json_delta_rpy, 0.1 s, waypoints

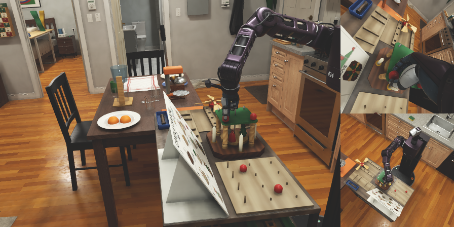R 522 -32 167, 9 24 -97, -31 -92 -26, 22, tips 13 21 104, 20 56 105, 4 56 105, -9 36 47, -18 35 43. Base. Camera 792 913 617, -5 -91 -40, -100 8 -5

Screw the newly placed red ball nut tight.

{"arm": {"position": {"x": 0.1, "y": -0.2, "z": -0.7}, "rotation": {"roll": 0.1, "pitch": 0.2, "yaw": 53.4}, "grip": 0.42, "thumb": {"thumb_x": -1.0, "thumb_y": -5.1, "thumb_z": 0.0}, "index": {"index_x": 0.0, "index_y": 6.1, "index_z": 0.0}, "middle": {"middle_x": 1.0, "middle_y": 6.6, "middle_z": -0.1}, "ring": {"ring_x": 0.5, "ring_y": -2.5, "ring_z": 5.1}, "little": {"little_x": 0.0, "little_y": -1.6, "little_z": 4.1}}, "base": {"forward": 0.1, "left": -0.2, "turn_left": 0.0}}
